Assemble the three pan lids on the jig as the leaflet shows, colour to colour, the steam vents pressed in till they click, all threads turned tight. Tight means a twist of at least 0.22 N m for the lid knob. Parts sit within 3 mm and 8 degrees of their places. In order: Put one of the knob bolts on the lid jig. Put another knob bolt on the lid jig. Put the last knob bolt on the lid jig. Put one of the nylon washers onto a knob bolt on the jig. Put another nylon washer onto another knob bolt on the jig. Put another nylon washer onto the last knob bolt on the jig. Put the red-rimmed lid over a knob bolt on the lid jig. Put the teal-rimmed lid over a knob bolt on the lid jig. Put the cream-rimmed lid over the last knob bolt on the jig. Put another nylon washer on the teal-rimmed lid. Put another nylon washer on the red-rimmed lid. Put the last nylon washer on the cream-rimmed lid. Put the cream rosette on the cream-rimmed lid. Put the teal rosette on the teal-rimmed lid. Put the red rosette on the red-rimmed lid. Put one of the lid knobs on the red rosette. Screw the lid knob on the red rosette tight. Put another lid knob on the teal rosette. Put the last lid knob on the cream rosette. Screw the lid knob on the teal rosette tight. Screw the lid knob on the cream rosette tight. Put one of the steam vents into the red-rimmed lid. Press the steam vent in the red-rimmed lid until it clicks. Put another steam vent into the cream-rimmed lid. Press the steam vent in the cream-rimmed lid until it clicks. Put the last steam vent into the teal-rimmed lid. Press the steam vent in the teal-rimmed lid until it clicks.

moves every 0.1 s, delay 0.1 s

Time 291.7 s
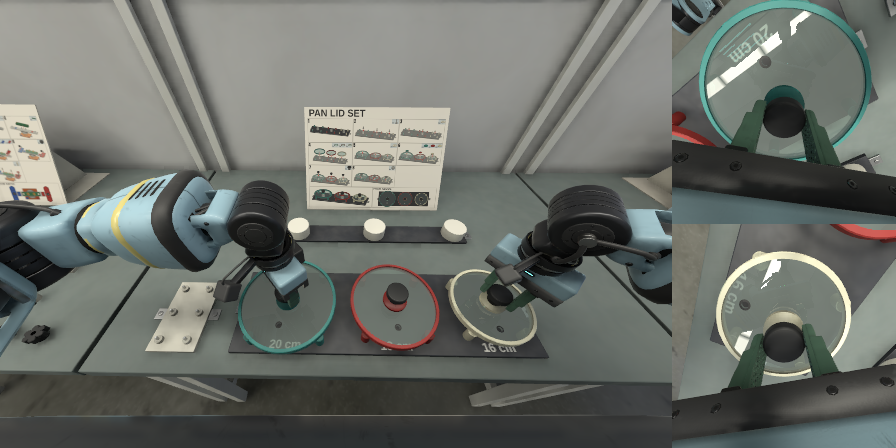C546 R582606297500600499443501582040e641548249 L477607301500600499437500578040e401555290 E500546

R500500500500527500500 L500500500500526500500
R500500500500514500500 L500500500500513500500
hold
hold
R500500500500514500500
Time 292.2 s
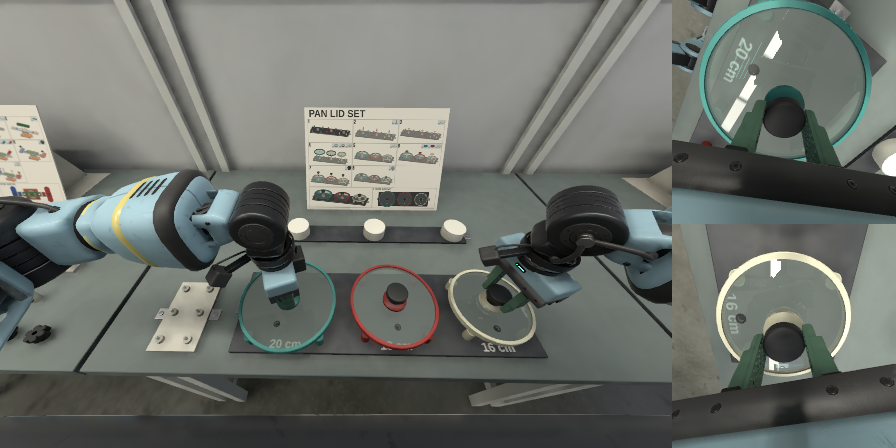C546 R582607298500600499476501597040e641548250 L477607301499600499466500594040e401554290 E500546

R500500500500524500500
R500500500500518500500
R500500500500508500500
hold
hold
